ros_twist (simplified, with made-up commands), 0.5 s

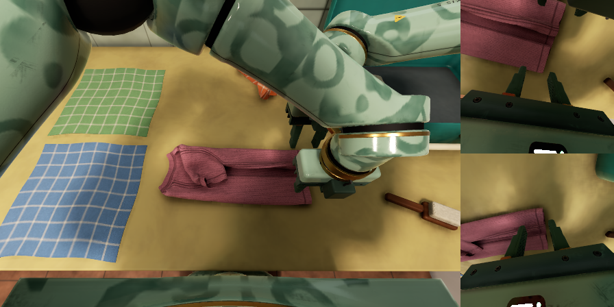R 442 -170 845, -16 0 -99, 2 -100 0, 41. L 332 -162 851, 6 0 -100, 1 -100 0, 41. Base. Head 0 60. Camera 185 0 1237, 50 0 -87, 0 -100 0

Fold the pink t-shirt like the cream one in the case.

right_twist: {linear: {x: -0.006, y: 0.003, z: -0.006}, angular: {x: 0.01, y: 0.00, z: -0.01}}
right_gripper: {position: 0.041}
left_twist: {linear: {x: 0.000, y: -0.013, z: -0.011}, angular: {x: 0.01, y: 0.00, z: -0.03}}
left_gripper: {position: 0.041}
cmd_vel: {linear: {x: 0.000, y: 0.000}, angular: {z: 0.000}}
head: {pan: 0.00, tilt: 0.00}
